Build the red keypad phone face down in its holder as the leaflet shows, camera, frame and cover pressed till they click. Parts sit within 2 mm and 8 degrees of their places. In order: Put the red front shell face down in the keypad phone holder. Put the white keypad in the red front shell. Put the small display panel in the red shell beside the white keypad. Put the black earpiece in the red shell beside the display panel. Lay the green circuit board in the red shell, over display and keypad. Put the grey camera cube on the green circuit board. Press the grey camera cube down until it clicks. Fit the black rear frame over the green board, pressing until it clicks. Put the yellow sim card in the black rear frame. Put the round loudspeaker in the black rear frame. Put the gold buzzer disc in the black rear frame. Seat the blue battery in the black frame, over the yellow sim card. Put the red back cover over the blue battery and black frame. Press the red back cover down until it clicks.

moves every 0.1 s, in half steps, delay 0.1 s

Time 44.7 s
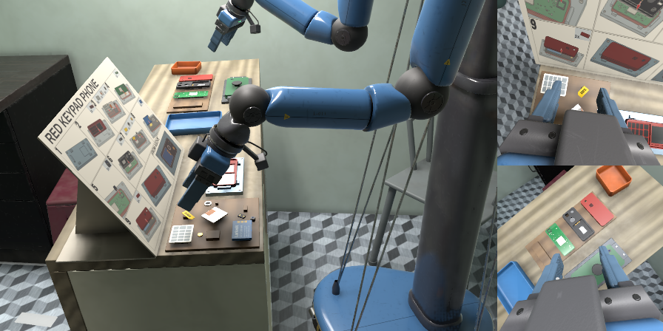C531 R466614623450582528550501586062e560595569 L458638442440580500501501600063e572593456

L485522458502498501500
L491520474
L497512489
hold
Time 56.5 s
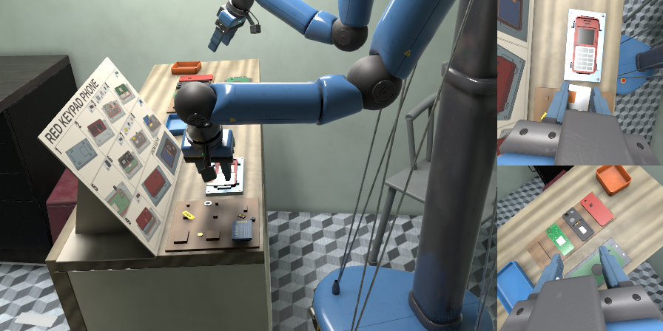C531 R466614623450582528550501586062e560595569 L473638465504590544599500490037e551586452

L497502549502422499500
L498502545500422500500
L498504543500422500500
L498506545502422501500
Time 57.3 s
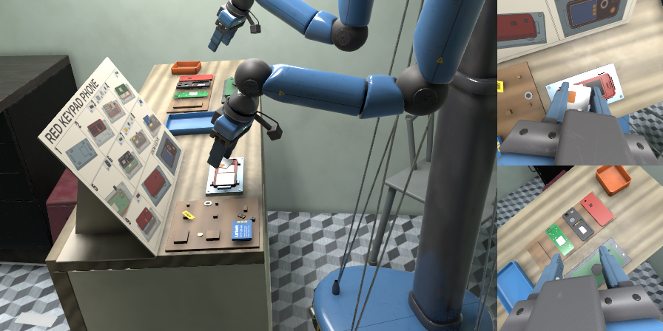C531 R466614623450582528550501586062e560595569 L472640486459589519542501591037e575594461

L503524528500452500500
L501520519500466500500
L501516513502478501500
L502510507502488501500
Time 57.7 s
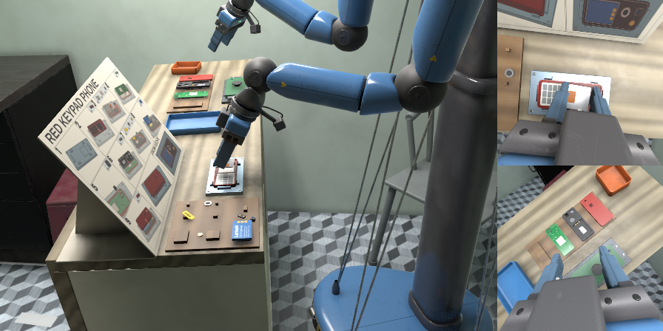C531 R466614623450582528550501586062e560595569 L473644492455589504509501600037e575594464

L501504504500494500500
hold
L500500500
hold
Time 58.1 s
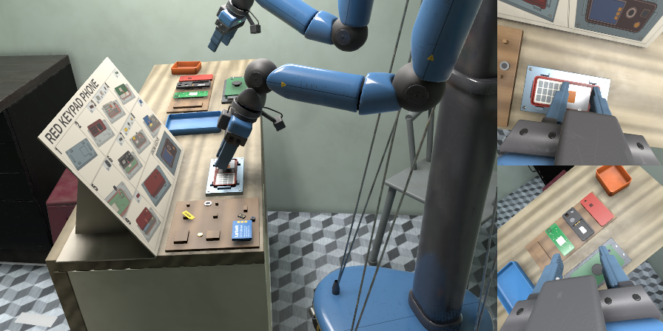C531 R466614623450582528550501586062e560595569 L473646494454589500501500600037e574594465

hold
L500504500
L500510500
L500510500
L500506500
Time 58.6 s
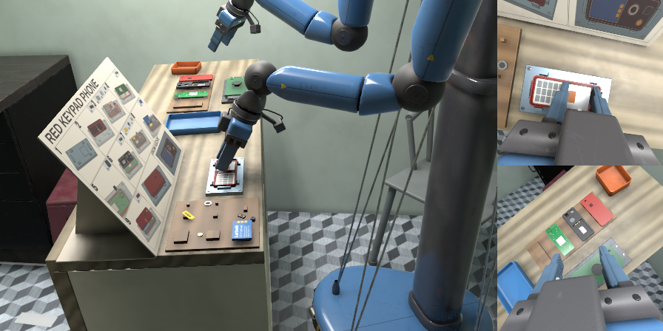C531 R466614623450582528550501586062e560595569 L473648494454589500501500600037e574594465

hold
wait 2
L501500498500500500506
hold
hold
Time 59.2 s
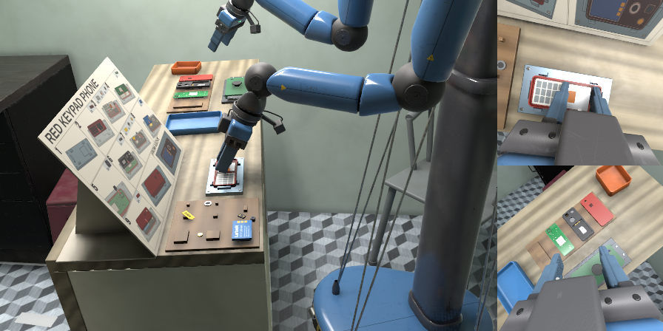C531 R466614623450582528550501586062e560595569 L473649493454589500501500600037e574594465

hold
hold
hold
R501504475502496501500 L500490500
R502508449502492501500 L500478500
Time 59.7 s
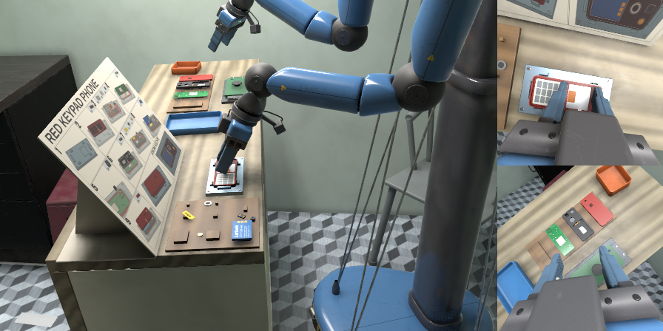C531 R466614623450582528550501586062e560595569 L473649493454589500501500600043e574594465

R504514418500486500500 L501458496500498500500
R505518395500482500460 L505436491500496500500
R504520381500478500460 L507410481500490500500
R504522374499474502460 L511394468499486502500
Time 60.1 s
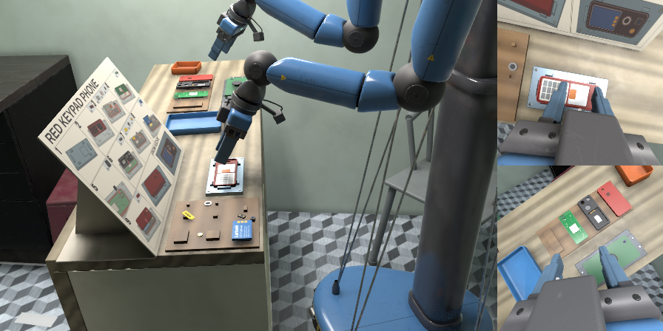C531 R467616609448582525543500590062e567595564 L473642493454589500500500600043e574594464

R505524373499470502500 L520398445499482502500
R505524373498468501470 L528414423499480502500
R505522371498468499500 L536442402499478504500
R503522370500466500500 L540466387499476504500
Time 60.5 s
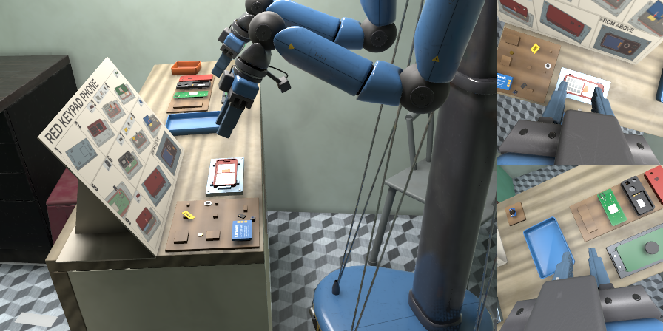C531 R468622579443581513522500598023e578595563 L477618481453588494487500599043e576594463

R504522368499466502500 L542484379499474504500
R506522369498464501500 L545496378497474503500
R508518369498464499500 L545500378497474503500
R508516369498462499500 L545500378497472503500
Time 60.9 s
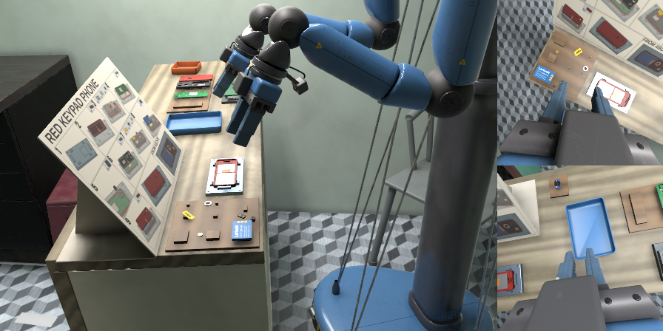C531 R469627550442581498497500600021e580594567 L486613456452587485469500595043e587595459

R510510368498462501500 L545502378497472503500
R515506367498462501500 L545502378497472503500
R516502368498464499500 L547500376497472503500
R516498368498464499500 L547500376497472503500
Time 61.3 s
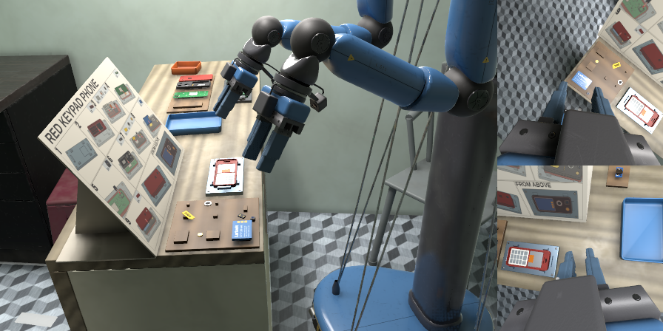C531 R472629522444581482470500595021e575595568 L496613430454585474451500587043e595595460

R518498368498464499500 L545502378498474501500
R521498367498464499500 L545502378498474501500
R520500369500466500500 L545500376495474503500
R520502369499468502500 L547500378495476503500
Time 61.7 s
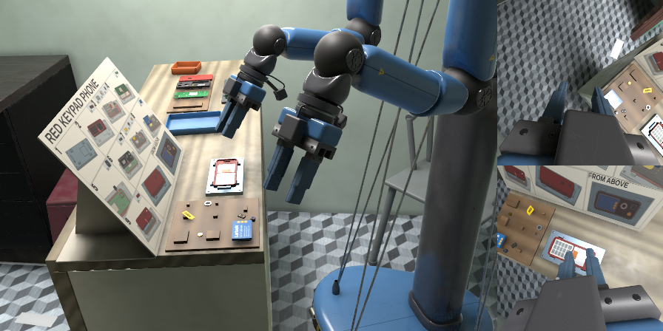C531 R476629493451581468446500584021e566595562 L506613403459584465435500576043e594595461

R520508369498470501500 L543500383498478501500
R519516372498470499500 L541500391498482501500
R518528385498474499500 L535500406498486501500
R516540400498478499500 L530502421498488501500
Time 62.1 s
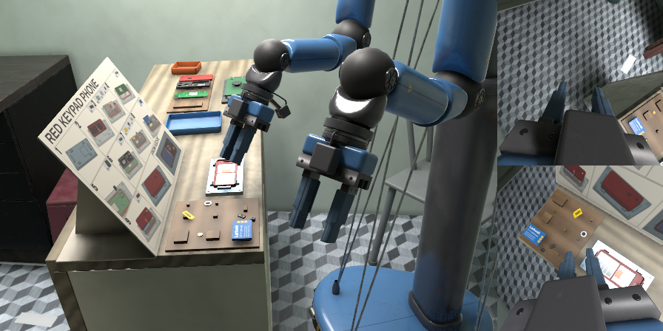C531 R481632465459580457428500570021e556593551 L515613378463583457424500565043e588595457

R511546424498482499500 L523500440498490499500
R507544446498486499500 L516498459498494499500
R505536466500492500500 L508498479
R502524478500496500500
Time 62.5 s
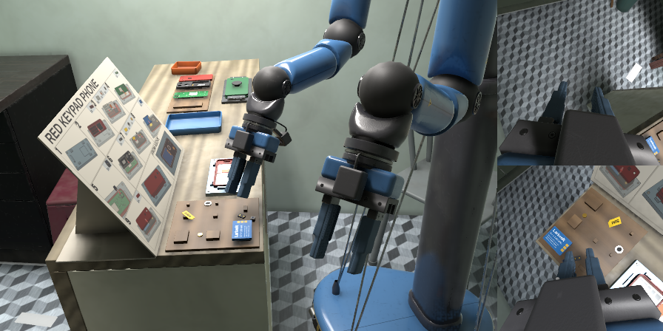C531 R484641448465580452419500559021e551591541 L520613364466582454420500559043e584595451

R501512488
hold
hold
hold
